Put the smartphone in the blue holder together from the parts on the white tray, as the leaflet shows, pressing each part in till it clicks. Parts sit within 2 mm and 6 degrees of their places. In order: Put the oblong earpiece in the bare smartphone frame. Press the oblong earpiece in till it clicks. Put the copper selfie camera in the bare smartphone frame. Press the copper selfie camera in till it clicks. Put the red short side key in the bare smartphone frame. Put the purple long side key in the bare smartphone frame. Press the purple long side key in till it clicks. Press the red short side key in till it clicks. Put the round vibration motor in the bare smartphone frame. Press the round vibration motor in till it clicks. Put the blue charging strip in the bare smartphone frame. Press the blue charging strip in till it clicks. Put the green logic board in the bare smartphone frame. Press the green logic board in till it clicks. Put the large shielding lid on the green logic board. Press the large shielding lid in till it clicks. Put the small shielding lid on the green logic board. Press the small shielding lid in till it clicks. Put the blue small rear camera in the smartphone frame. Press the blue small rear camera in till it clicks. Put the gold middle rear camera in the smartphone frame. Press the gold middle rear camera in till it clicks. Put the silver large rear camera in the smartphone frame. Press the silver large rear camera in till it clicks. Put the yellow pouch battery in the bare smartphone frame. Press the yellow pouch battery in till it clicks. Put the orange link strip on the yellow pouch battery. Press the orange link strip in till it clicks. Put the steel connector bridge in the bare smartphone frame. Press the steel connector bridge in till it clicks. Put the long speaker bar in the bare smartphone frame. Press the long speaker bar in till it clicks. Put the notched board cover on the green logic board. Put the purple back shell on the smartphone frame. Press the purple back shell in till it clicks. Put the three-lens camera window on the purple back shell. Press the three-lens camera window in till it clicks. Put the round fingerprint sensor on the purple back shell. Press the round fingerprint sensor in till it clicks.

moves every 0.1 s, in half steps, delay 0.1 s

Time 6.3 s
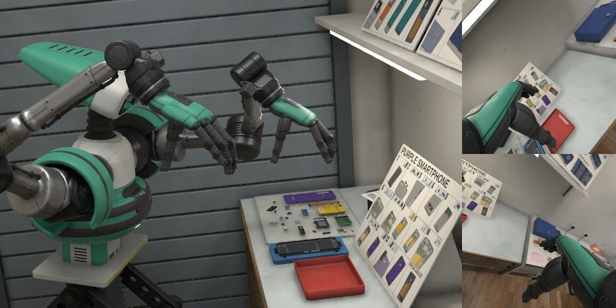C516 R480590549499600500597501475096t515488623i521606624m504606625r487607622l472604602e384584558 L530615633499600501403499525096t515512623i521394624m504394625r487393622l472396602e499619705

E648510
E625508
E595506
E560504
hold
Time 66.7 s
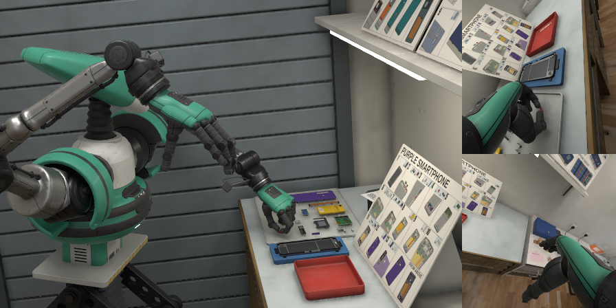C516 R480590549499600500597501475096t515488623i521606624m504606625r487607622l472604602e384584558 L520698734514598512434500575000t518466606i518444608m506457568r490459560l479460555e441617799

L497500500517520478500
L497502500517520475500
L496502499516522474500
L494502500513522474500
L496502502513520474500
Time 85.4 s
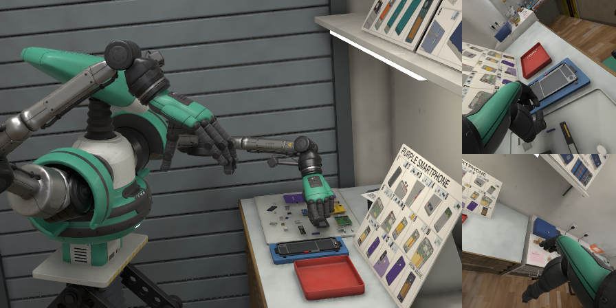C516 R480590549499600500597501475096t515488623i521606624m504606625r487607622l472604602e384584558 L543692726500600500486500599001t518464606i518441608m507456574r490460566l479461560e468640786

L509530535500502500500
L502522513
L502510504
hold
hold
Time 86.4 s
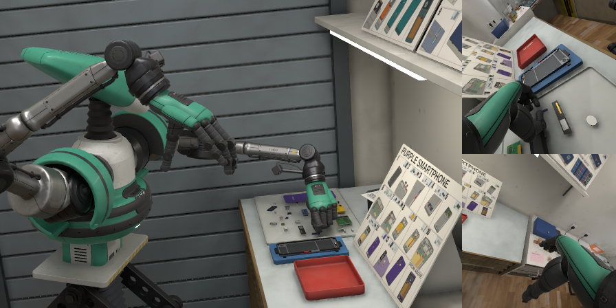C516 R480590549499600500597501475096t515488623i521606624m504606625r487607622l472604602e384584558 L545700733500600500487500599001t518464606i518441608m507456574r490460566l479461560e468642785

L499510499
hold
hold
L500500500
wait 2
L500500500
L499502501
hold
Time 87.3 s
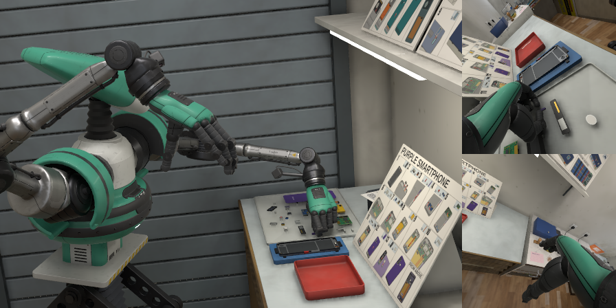C516 R480590549499600500597501475096t515488623i521606624m504606625r487607622l472604602e384584558 L545702733500600500488500599001t518464606i518441608m507456574r490460566l479461560e468642785

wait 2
Lt500496500i501505500
hold
Li501505500
Lt500497500i500504500
L500498500t500501499i500501499
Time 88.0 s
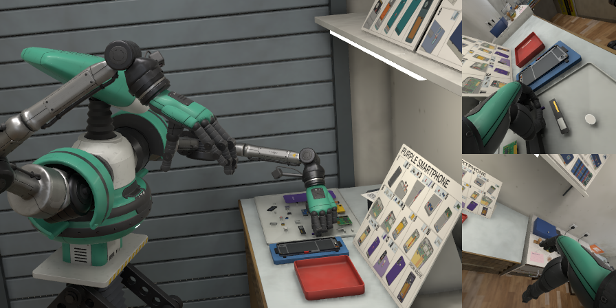C516 R480590549499600500597501475096t515488623i521606624m504606625r487607622l472604602e384584558 L545703733500600500488500599000t518461606i519446608m507456575r490460566l479461560e468642785

L500496500t500498498i500503498m500500498r500500499l500500499
L501490501i501503497m500500497r500500497l500500498
L500486500t501495498i501505498m500500497l501500497
L500482500t501494498m500500497r500500497
L500478500t501494497i501506497m500500497r499500497l501499498
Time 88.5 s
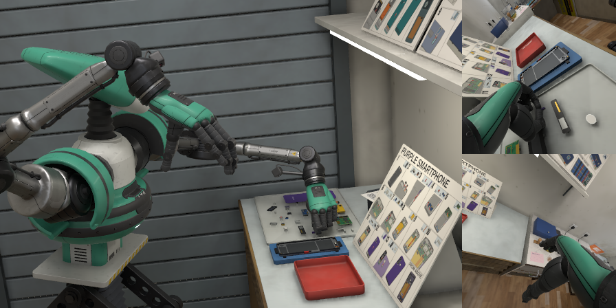C516 R480590549499600500597501476096t515488623i521606624m504606625r487607622l472604602e384584558 L545701733500600500488500599000t518462606i519447608m507456572r491460563l479461558e468642785

L500480500t501493496m500500497l500499498
L500488500t501492496i501507496m500500497r500499498
Lm500500497r500499498l500499498
Lt501491495i501508495
hold
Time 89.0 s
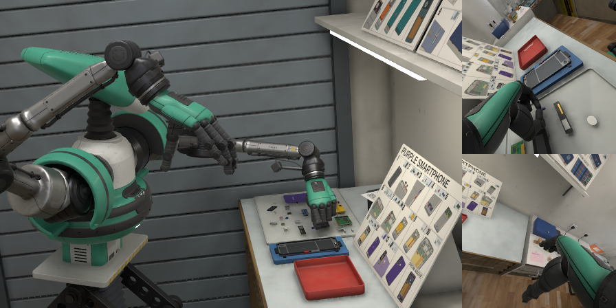C516 R480590549499600500597501475096t515488623i521606624m504606625r487607622l472604602e384584558 L545697733500600500487500599000t517461606i519447608m507456567r490459560l479460554e468641786

L498488493t501489494i502510494m500499498r500499498l500499498
L498468482500500497500
L495458458500498494500t502488493i502511493m500499498r500499498
L492466425500496492500
L490480401500496492500
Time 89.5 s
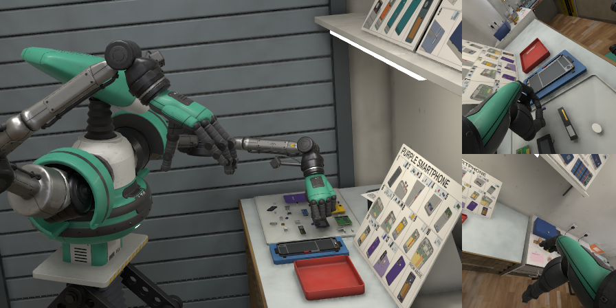C516 R480590549499600500597501476096t515488623i521606624m504606625r487607622l472604602e384584558 L545693729502600500487500599000t518461607i520447608m507455564r490458557l478458552e468640786

L488490392501496490500
L488500394501496490500
L490508399499496489500
L491518418498498490500
L493526445500498492500
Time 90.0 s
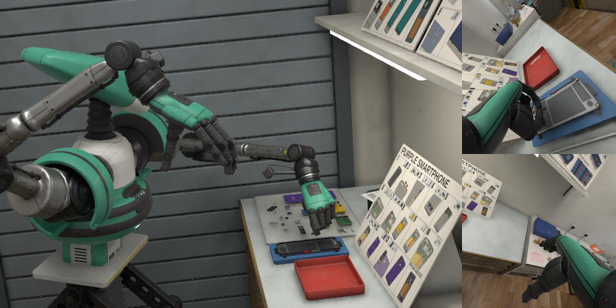C516 R480590549499600500597501475096t515488623i521606624m504606625r487607622l472604602e384584558 L542691703510599501484500599000t518461607i520447608m507455564r490458557l478458552e473644781

L496524472500498494500m500500499r500499499l500500499
hold
L499504499
hold
L500500500
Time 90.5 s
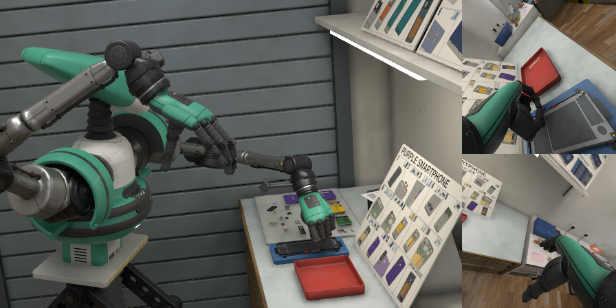C516 R480590549499600500597501476096t515488623i521606624m504606625r487607622l472604602e384584558 L542695695514599501482501598000t518461607i520447608m507455563r490457556l478458551e474647778

L500502500
L501508501499500499500
L501512501
L501512501
L500508500
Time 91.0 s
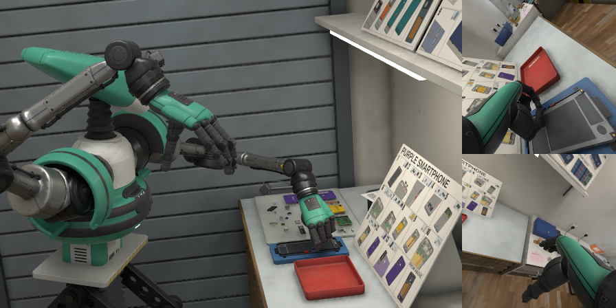C516 R480590549499600500597501475096t515488623i521606624m504606625r487607622l472604602e384584558 L542697696515599500482502598000t518461607i520447608m507455563r490457556l478458551e474648778

L499506499
L497504497
L493502499
L494500500500502503500e503492500
L499500501501502511500
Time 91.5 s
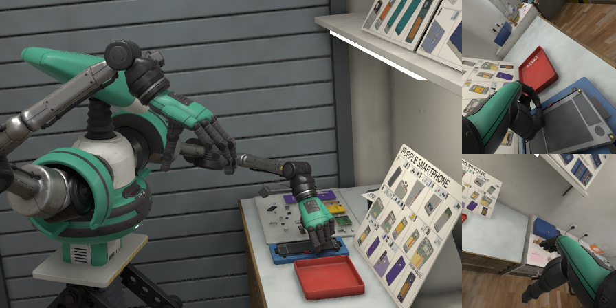C516 R480590549499600500597501476096t515488623i521606624m504606625r487607622l472604602e384584558 L541698695515599500482502598000t518461607i520447608m507455563r490457556l478458551e474648778

L500502500499500518500
L500504500498500523500
L500504500499500518500
hold
hold
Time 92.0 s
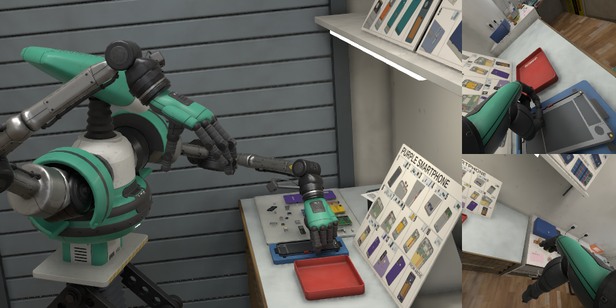C516 R480590549499600500597501476096t515488623i521606624m504606625r487607622l472604602e384584558 L541699695500600500483500599000t518461607i520447608m507455563r490457556l478458551e477648775

hold
L500502500
L501504499
L501506499
L500506500
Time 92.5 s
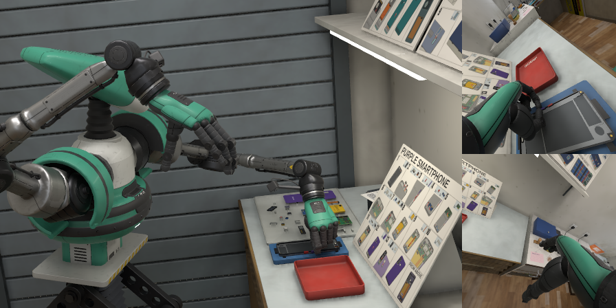C516 R480590549499600500597501476096t515488623i521606624m504606625r487607622l472604602e384584558 L541699695500600500483500599000t518461606i520447608m507455563r490457556l478458551e477649775

L500508500
L500508500
hold
hold
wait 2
L500504500
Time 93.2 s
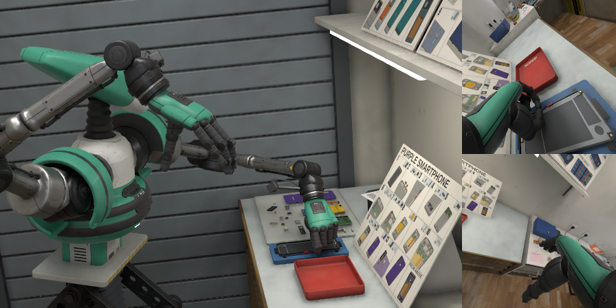C516 R480590549499600500597501476096t515488623i521606624m504606625r487607622l472604602e384584558 L541699695500600500483500599000t518461606i520447608m507455563r490457556l478458551e477649775

L500500500t502491495i501508495
Lt501497499i500503499
Lt499501500i498499500
Lt499501500i496498500
Lt500503500i499497500
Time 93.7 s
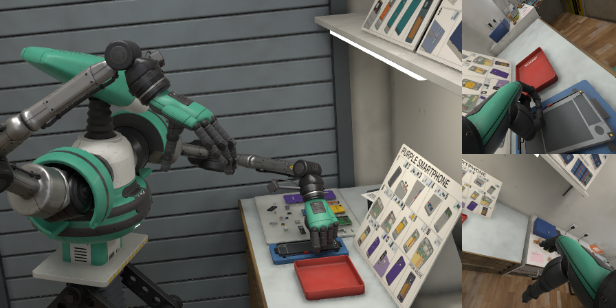C516 R480590549499600500597501476096t515488623i521606624m504606625r487607622l472604602e384584558 L541699695500600500483500599000t518461606i521447608m507455563r490457556l478458551e477649774

Lt500503500i500497500
Lt500503500i500496500m500501502r500501501l500501501
Lt500501500i499497500m500501505r500500503
Lm500500506r500501504l501502505
L500492500i499499500m500500506r500503504l501501504
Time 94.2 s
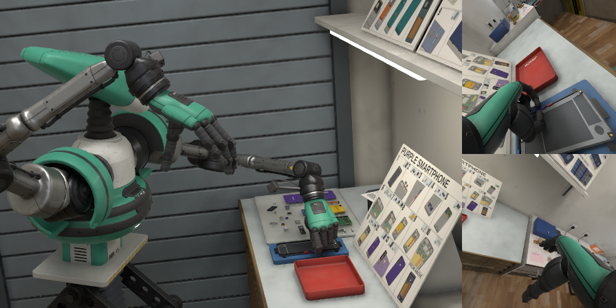C516 R480590549499600500597501475096t515488623i521606624m504606625r487607622l472604602e384584558 L541699695500600500483500599001t518465606i520442608m507456566r490457558l478459552e477649775

L500486500m499500506r500502505l501502504
L500478500i499500500m499501505r499500504l500500504
L499474501r500499503
L500470500r500500502l500500502
L500472500r500500502
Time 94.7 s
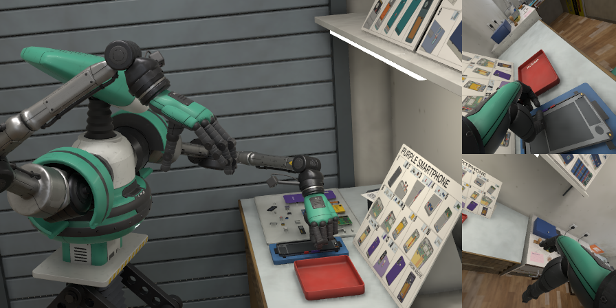C516 R480590549499600500597501476096t515488623i521606624m504606625r487607622l472604602e384584558 L541695695500600500483500599001t518465606i518442608m506457574r490459564l478461559e477648775

L500482500r500501501
L500492500
hold
hold
L499512499500502500500t500498500i500503500
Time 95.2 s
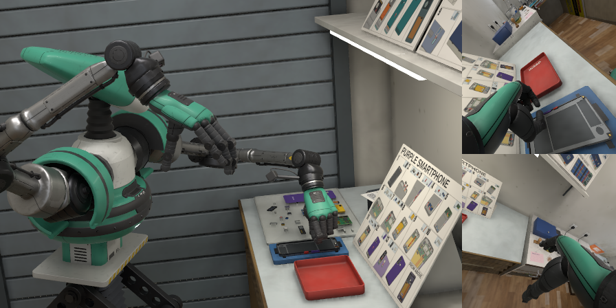C516 R480590549499600500597501476096t515488623i521606624m504606625r487607622l472604602e384584558 L541692695500600500483500599001t518465606i518442608m506457574r490460566l478461559e478647775

L500524497t500496500i501505500
L500528494499504501500t500496500i501505500
L500524494i501505499
L500520497500502500500t500497500
L500516500t500497500
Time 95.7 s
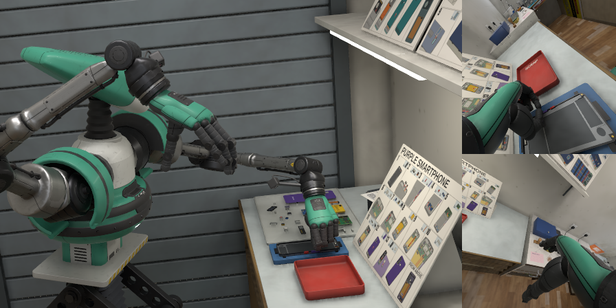C516 R480590549499600500597501475096t515488623i521606624m504606625r487607622l472604602e384584558 L541697694500600500485500599000t518461607i519447608m506457574r490460566l478461559e478648774

L500510500t500500499
L500508500t500498498i500503498m500500499r500500499l501499499
L500508500t500497498i500505498m500500497r500499498l501499498
Lt501493496i501508495r500500497l501500497
Lt501490495i502510494m500500497r500500497l500500497
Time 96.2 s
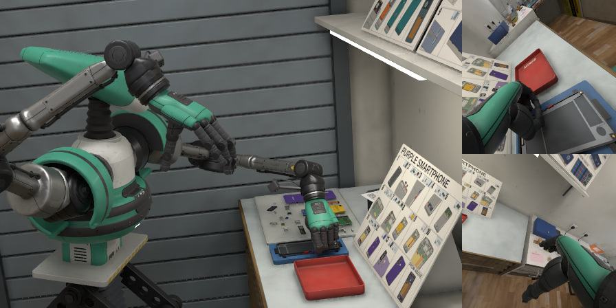C516 R480590549499600500597501476096t515488623i521606624m504606625r487607622l472604602e384584558 L541699694500600500485500599000t517459605i519449608m506457572r490460564l479460558e478649774

Lt502490495i502510494m500500497r500500497
Lt501495498i500506497m501500497r500500497l501499498
L500502500t501500500i500501499m501500497r500500497l501499498
L500494500t501500500m500500497l500499498
L497486500i501500499m500499498r500499499
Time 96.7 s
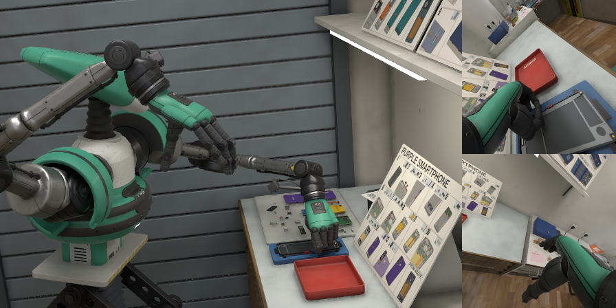C516 R480590549499600500597501475096t515488623i521606624m504606625r487607622l472604602e384584558 L541699694500600500485500599000t517460605i519449607m507457567r490460559l479460554e478649773

L487484499m500499500
L476488500m500500501r499499501l500500501
L470498500
L472504498m500500501
L483510498
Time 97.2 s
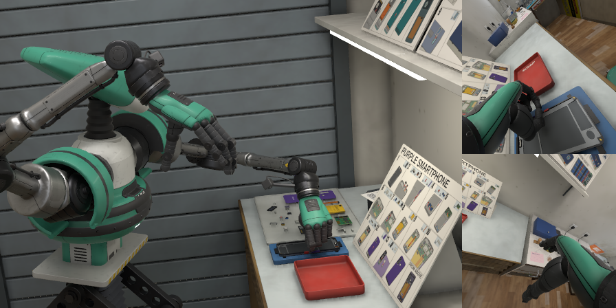C516 R480590549499600500597501475096t515488623i521606624m504606625r487607622l472604602e384584558 L536697694500600500485500599000t517460605i520448607m507456567r490459560l478459554e476648776

L493510499m500500501
L499512499l501501501
L500510500i499502500
hold
Lt501495498i501505497
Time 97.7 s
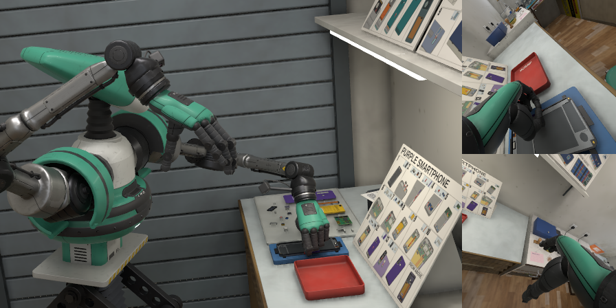C516 R480590549499600500597501476096t515488623i521606624m504606625r487607622l472604602e384584558 L535699694500600500485500599000t518460605i519448608m507456568r490459560l479460555e475648777

Lt501492496i502509494m500500499r500500499l500499499
Lt501491496i502509494m500500497r500499498l500499498
Lt501494497i501506496r500499497
Lt501499500i501502499m500500497l500499498
Lt500501500i499500500m500499498r500499498l500499498
